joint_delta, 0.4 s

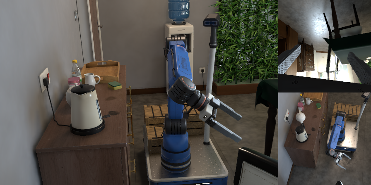R joints 7 12 91 56 78 97, 965 72 120, 16 80 -58, -92 34 21, 128. Camera 1997 -343 683, -94 2 -35, 4 100 -5

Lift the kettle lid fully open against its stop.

R544414559488404430500
